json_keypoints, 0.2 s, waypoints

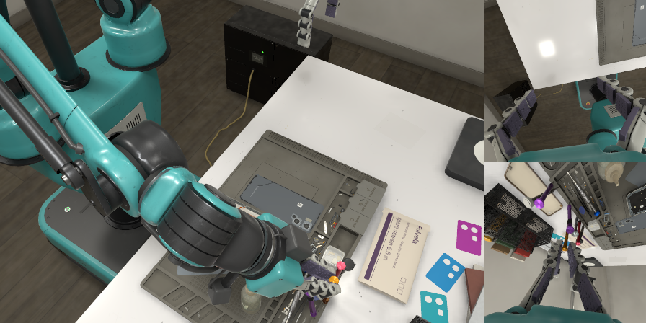R 732 -180 149, 47 41 -78, -67 74 -1, 13. L 482 288 202, 0 0 -100, 0 -100 0, 116. Camera 761 -432 704, -34 52 -78, 84 54 -1
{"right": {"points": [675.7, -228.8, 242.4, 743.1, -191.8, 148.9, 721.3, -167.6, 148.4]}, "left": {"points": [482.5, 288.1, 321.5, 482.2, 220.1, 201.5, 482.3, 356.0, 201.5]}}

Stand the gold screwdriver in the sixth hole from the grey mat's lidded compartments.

{"right": {"points": [673.1, -230.0, 230.9, 736.0, -188.5, 137.0, 722.5, -173.6, 136.7]}, "left": {"points": [482.5, 288.1, 321.4, 482.3, 220.0, 201.5, 482.3, 356.0, 201.4]}}
